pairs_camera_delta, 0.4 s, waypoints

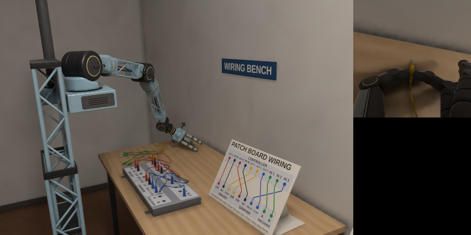R 106 199 2310, 73 57 38, 43 5 -90, 6, tips 0 -17 157, 30 115 165, 0 12 157, -30 119 162. Base. Camera 765, -5 -97 -24

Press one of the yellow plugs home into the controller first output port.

position x=+0 y=-6 z=-2 rotation rx=+0.2 ry=+0.4 rz=+0.6 grip=-6 thumb thumb_x=+0 thumb_y=+12 thumb_z=-6 index index_x=+0 index_y=-13 index_z=+9 middle middle_x=+0 middle_y=-15 middle_z=-7 ring ring_x=+0 ring_y=-7 ring_z=+5 | base forward=+0 left=+0 turn_left=+0.0
